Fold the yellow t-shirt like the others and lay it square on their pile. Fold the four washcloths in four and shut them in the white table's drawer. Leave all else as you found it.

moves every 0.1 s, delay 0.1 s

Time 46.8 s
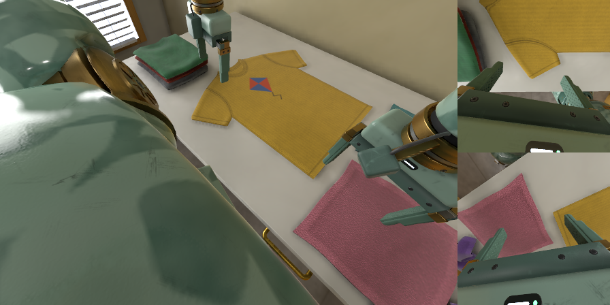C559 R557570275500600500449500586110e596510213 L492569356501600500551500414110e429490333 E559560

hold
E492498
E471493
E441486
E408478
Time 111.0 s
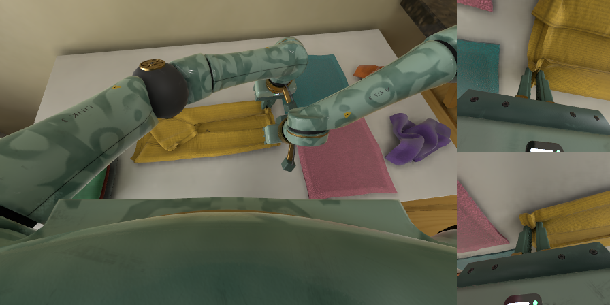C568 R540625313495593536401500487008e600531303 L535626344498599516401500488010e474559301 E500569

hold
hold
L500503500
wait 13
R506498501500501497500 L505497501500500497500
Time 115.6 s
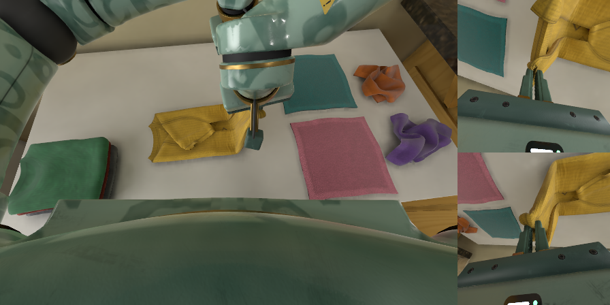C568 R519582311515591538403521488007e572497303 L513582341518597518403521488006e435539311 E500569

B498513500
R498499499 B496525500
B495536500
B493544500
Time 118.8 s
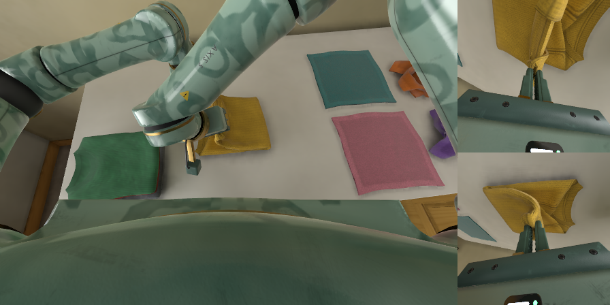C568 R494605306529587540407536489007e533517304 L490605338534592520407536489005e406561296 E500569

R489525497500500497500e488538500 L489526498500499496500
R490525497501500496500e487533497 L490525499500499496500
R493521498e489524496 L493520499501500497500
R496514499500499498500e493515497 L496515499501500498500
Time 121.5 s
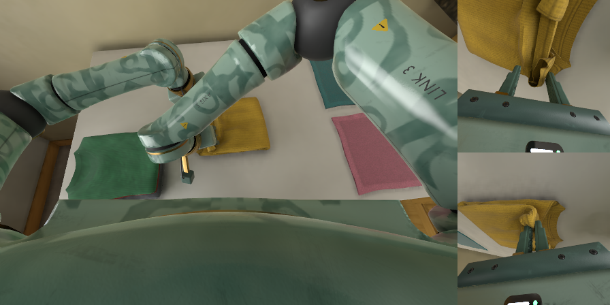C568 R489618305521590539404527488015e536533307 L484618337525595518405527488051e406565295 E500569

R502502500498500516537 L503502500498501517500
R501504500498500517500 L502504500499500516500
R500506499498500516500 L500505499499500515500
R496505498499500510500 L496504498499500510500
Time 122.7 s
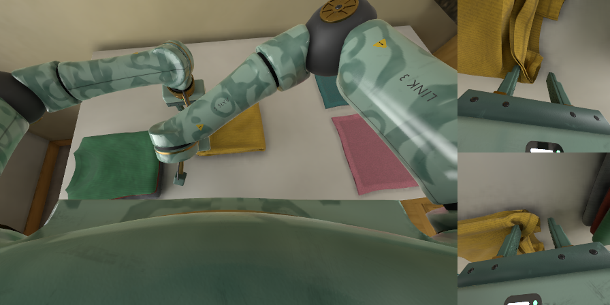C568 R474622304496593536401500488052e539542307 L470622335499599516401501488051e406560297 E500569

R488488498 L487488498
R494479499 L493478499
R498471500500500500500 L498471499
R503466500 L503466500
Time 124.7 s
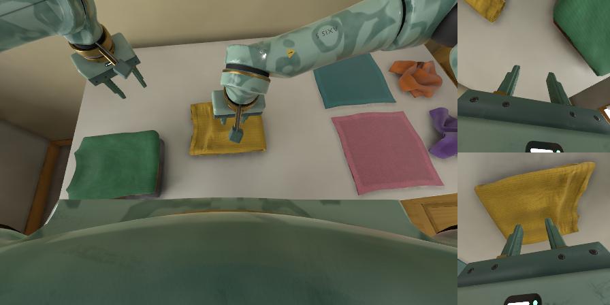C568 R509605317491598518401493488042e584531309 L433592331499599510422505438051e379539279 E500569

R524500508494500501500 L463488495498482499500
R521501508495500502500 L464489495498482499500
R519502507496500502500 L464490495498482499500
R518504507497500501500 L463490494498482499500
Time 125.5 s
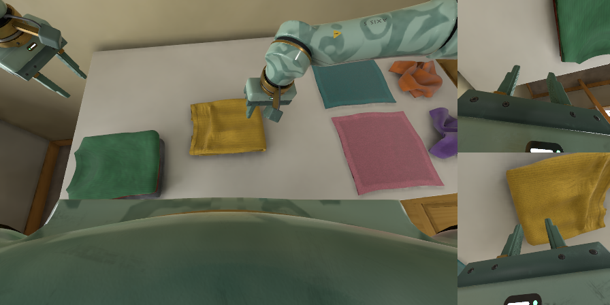C568 R526609323486599505402487488042e601534303 L403584326498600504465504406051e370534261 E500569

R511512504497500501500 L465492492498482499500
R509514503497500501500 L466492492498482500500
R506514502497499502500 L468493493498483500500
R504510502497499501500 L475494494499487500500
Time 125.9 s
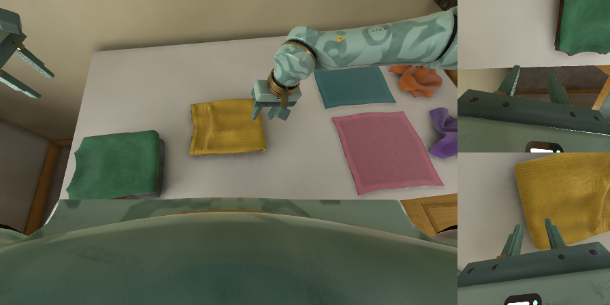C568 R530615325483599500402484488042e603538301 L388581323499600501491501400051e368533255 E500569

R501507500498500501500 L482496495499491500500
R500503500 L491498497499495500500
hold
R501500500
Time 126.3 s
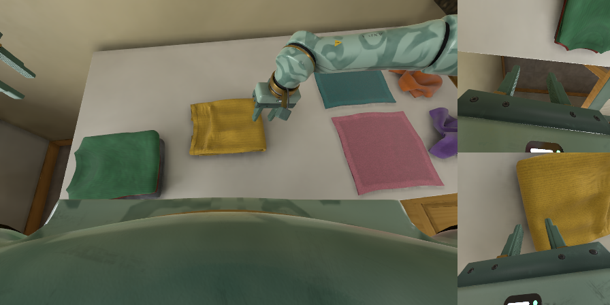C568 R530617325483598498402482488042e603539301 L384580322500600500500500400051e367532253 E500569

hold
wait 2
R499503499500500499500
R499506499500501498500
R499510500500502498500
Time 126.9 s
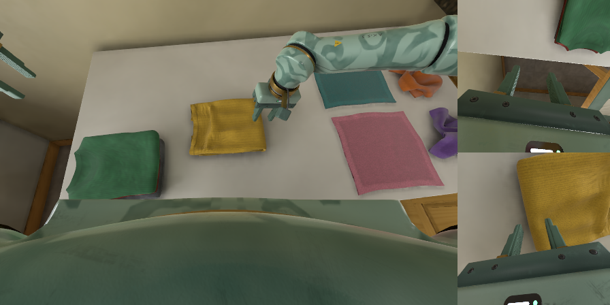C568 R530618325483599498402483489042e602540302 L384580322500600500500500400051e367532253 E500569

R499512500500502498500
R499511500
R500507500500501499500
hold
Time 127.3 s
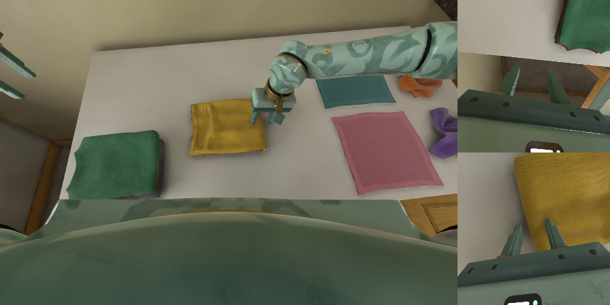C568 R529623325486599498401486491042e600542302 L384580322500600500500500400051e367532253 E500569

R500501499
hold
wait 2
R500501500
R500502500
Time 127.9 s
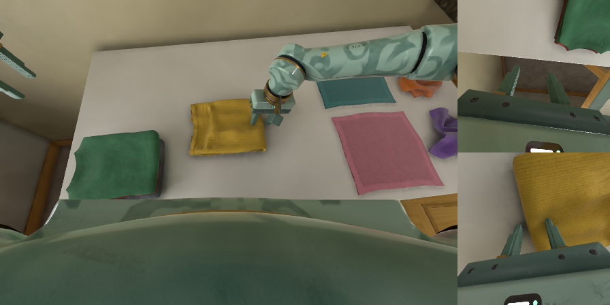C568 R529623325486599498401486491042e600542302 L384580322500600500500500400051e367532253 E500569

R500503499
R499503499
R499502500
R500502500
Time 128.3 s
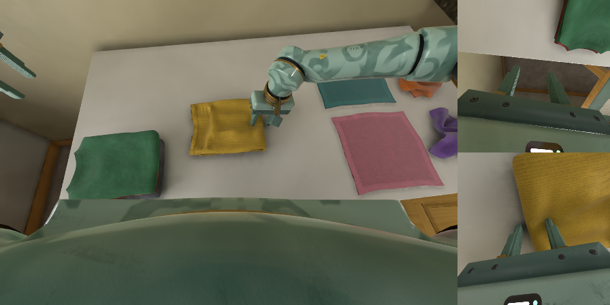C568 R529625325486599498401486491042e599543303 L384580322500600500500500400051e367532253 E500569

R500503499
R500503499
R500503500
hold
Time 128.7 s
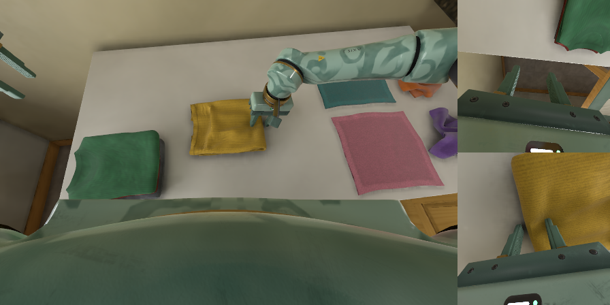C568 R529626325486599498401486491042e599544303 L384580322500600500500500400051e367532253 E500569

R500502499
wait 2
R500502499500500500460
R500502499500500500460
R500502499500500499460
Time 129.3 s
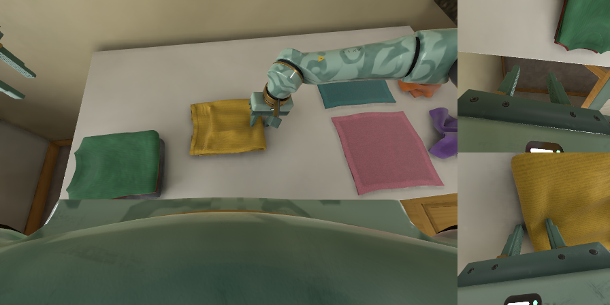C568 R529626325486599499401486491014e599544303 L384580322500600500500500400051e367532253 E500569

R501502499500500499493
hold
R501503500
hold
hold
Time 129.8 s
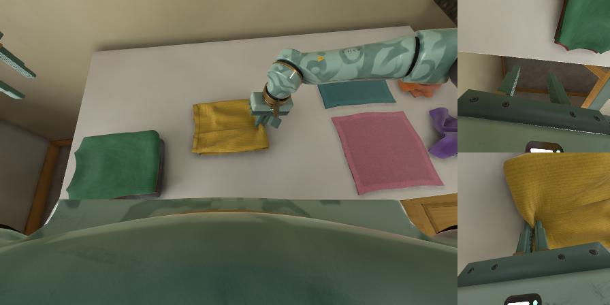C568 R529626325486599499401486491006e599544303 L384580322500600500500500400051e367532253 E500569

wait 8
R500498499499501501500
R499492499499501503500
R497484499499500504500
R496478500499500505500
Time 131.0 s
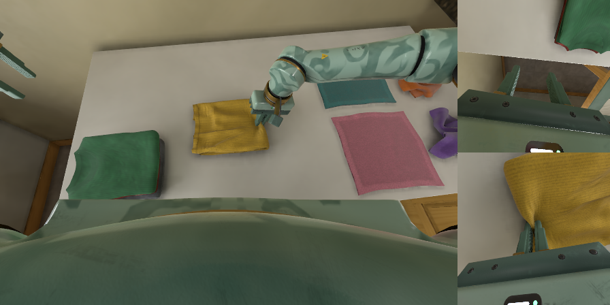C568 R528622325482598498402482492006e601543302 L384580322500600500499500400051e367532253 E500569

R495477500499500506500
R494478499499500507500
R493477499499500507500
R492477499499500506500
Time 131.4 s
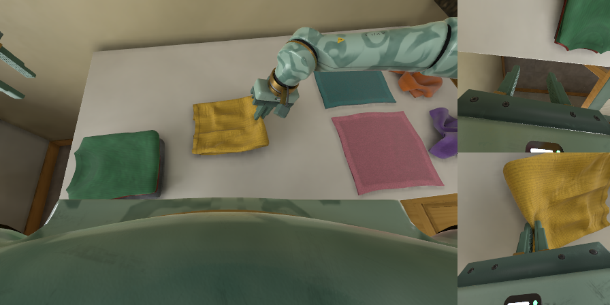C568 R526612325473596496404473492006e605540300 L384580322500600500500500400051e367532253 E500569

R490478499499500506490
R490478499499500506500
R490479498
R489480498500500502500
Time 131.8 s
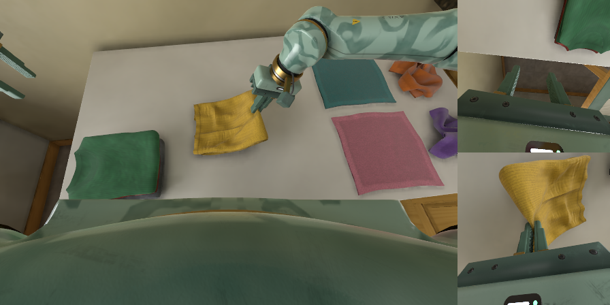C568 R522603324466594495406466493005e606537300 L384580322500600500500500400051e367532253 E500569

R487480498500500502500
R487481498500500502500
R489486498
R492490499500500501500
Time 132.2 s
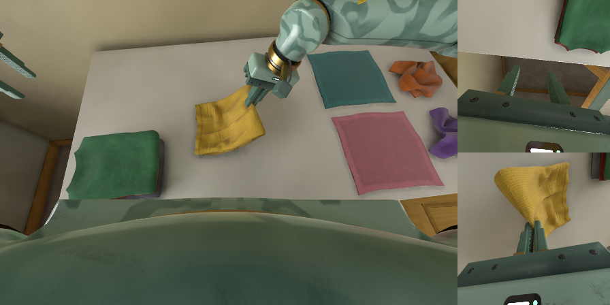C568 R516596324464593495407464492005e603535301 L384580322500600500500500400051e367532253 E500569

hold
R499498500
hold
hold
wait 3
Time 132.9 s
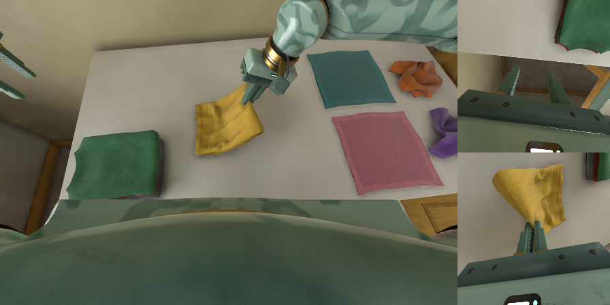C568 R515595324464593495407463493005e603534302 L384580322500600500500500400051e367532253 E500569

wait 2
R497494499
R493488499500500499500
R488482498500500497500
R484478497501500496500
R483477497501500496500
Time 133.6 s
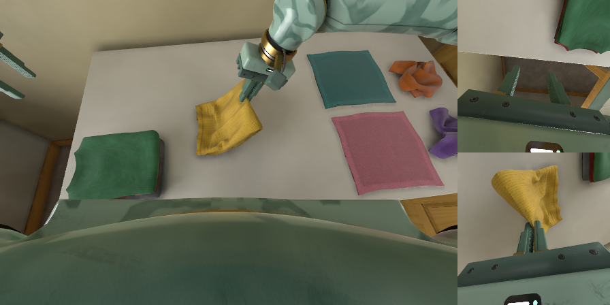C568 R512589323466594495406466493005e598529304 L384580322500600500500500400051e367532253 E500569

R483477498501500496500
R483476498501500496500
R483476498501500496500
R483478497500500495500
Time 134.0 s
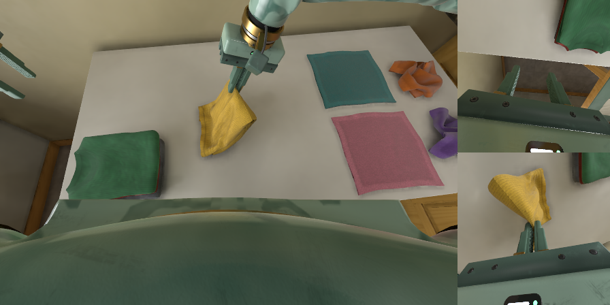C568 R504579322472596497404472492005e588522307 L384580322500600500500500400051e367532253 E500569

R482478498500500494500
R481479498501500494500
R481479498502500494500
R482479497501500494500
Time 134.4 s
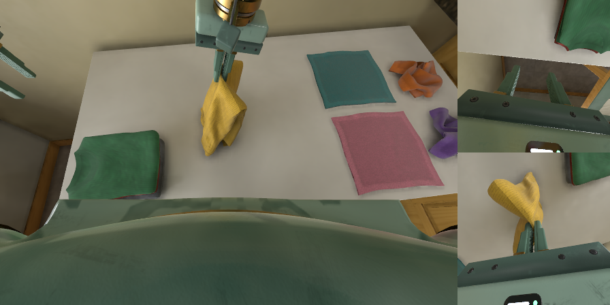C568 R496570321481598497402481492005e576513308 L384580322500600500500500400051e367532253 E500569

R483478497501501493500
R486477498501504493500
R489475498501507494500
R492474498500511496500
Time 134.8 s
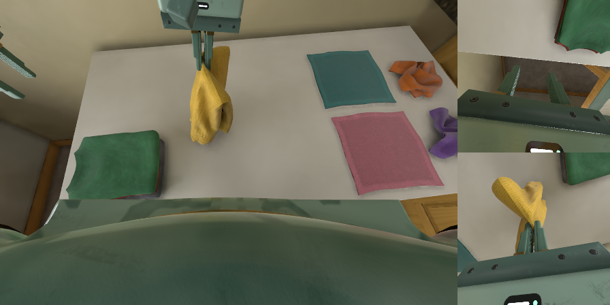C568 R490561320491600499401491496005e565504307 L384580322500600500500500400051e367532253 E500569

R494474499500514496500
R495476498500516496500
R496478498500516496500
R497483498500515497500
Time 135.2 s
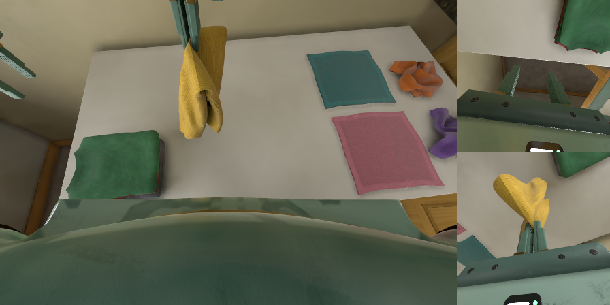C568 R487550320496600500401496516005e559497303 L384580322500600500500500400051e367532253 E500569

R498488498499515497500
R499493499499516498500
R498496499500516500500
R498497498500516500500
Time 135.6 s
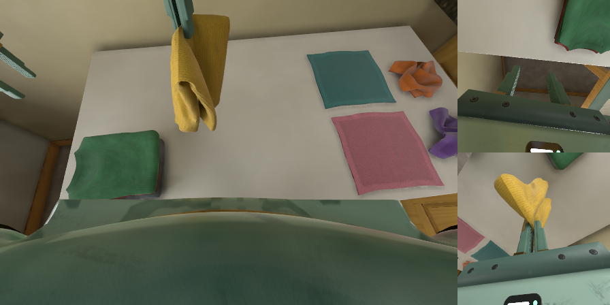C568 R486546319500600500408500539005e556495302 L384580322500600500500500400051e367532253 E500569

R499497498500516500500
R499497498500516500500
R499497499500516500500
R499498499500516500500
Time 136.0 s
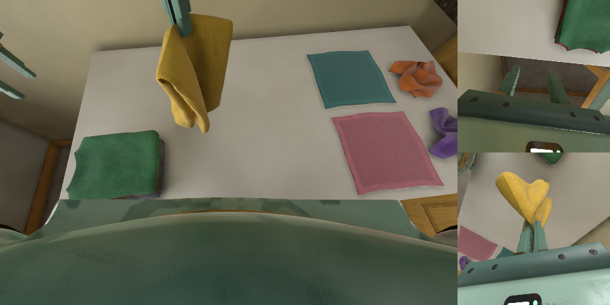C568 R485545319500600500419500559005e555494301 L384580322500600500500500400051e367532253 E500569

R498498499500516500500
R498498498500516500500
R499498498501516500500
R499499499501516500500
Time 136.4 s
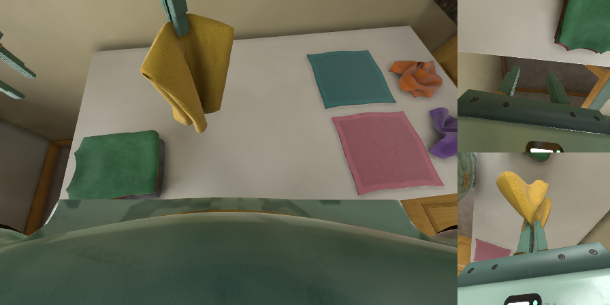C568 R484544318500600500436500577005e554494301 L384580322500600500500500400051e367532253 E500569

R500499499500515500500
R500499499500515500500
R499498499500516500500
R499498499500516500500
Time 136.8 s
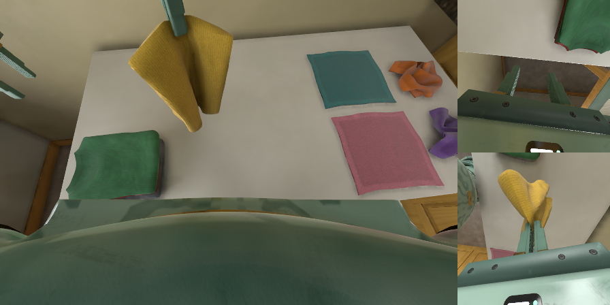C568 R484544318500600500455500589005e554494301 L384580322500600500500500400051e367532253 E500569

R500499499500516500500
R500499499500516500500
R500499499500516500500
R500499499500512500500
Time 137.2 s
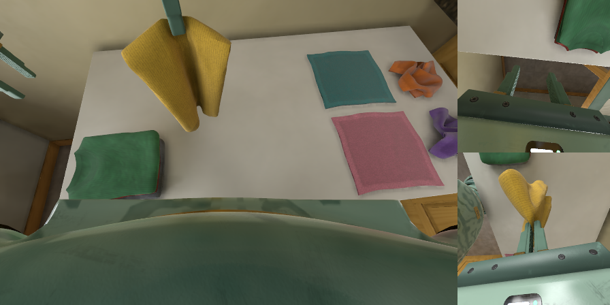C568 R484544318500600500478500597004e554494301 L384580322500600500500500400051e367532253 E500569

R500499499500508500500
R501499499500504500500
hold
hold
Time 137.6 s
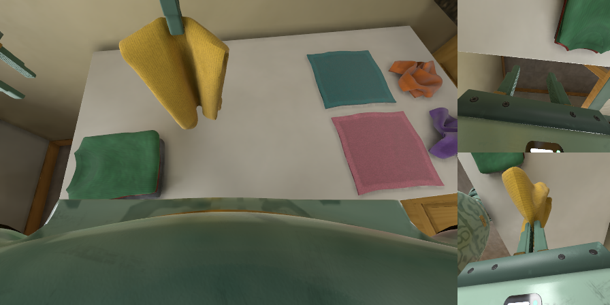C568 R484544318500600500488500599004e554494301 L384580322500600500500500400051e367532253 E500569

hold
hold
hold
B499501501
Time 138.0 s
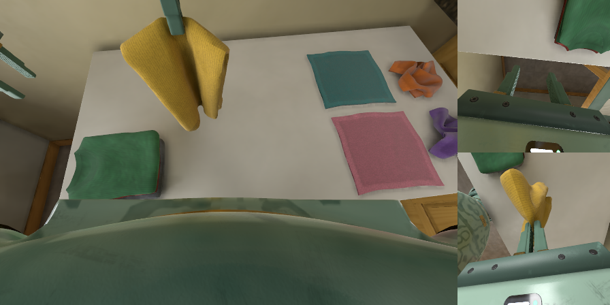C568 R484544318500600500488500599004e554494301 L384580322500600500500500400051e367532253 E500569

R500500499500501500500 B496505503
B491512507
R498499498 B485518510
L497500498 B480524514
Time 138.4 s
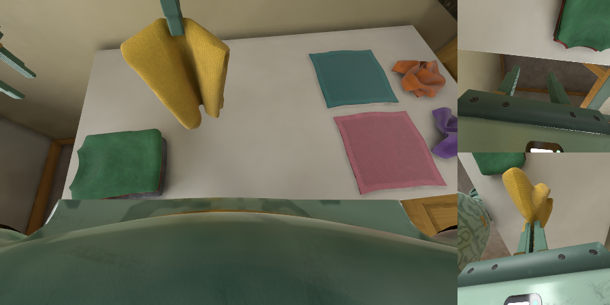C568 R484544318500600499489501599004e552494300 L384580322499600500500500400051e365532251 E500569

B477528516
B475531518
B474532518
B474531518
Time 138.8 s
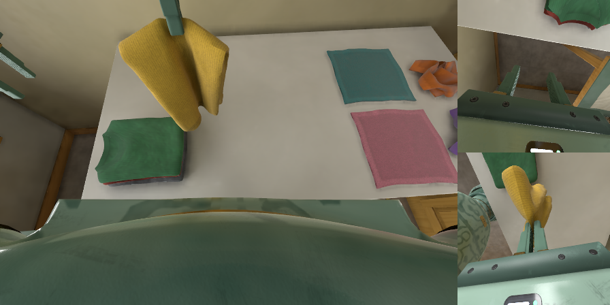C568 R484544318500600500489500599004e551494300 L383580322500600500500500400051e365532251 E500569

B477528516
B480524514
B484519511
B489513508
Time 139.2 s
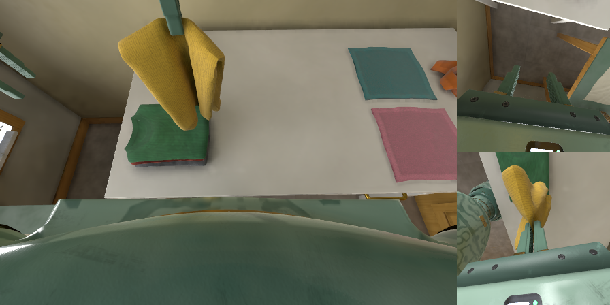C568 R484544318500600500489500599004e553494301 L384580322500600500500500400051e366532252 E500569

B495506504
hold
hold
hold
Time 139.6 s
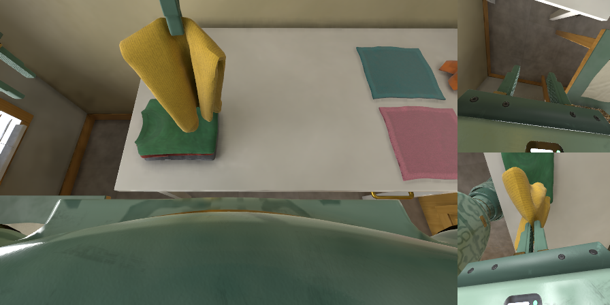C568 R484544318500600500489500599004e554494301 L383580322500600500500500400051e367532253 E500569

R497499498500504500500
R494498498500508501500
R492498499499512502500
R491498499499514502500
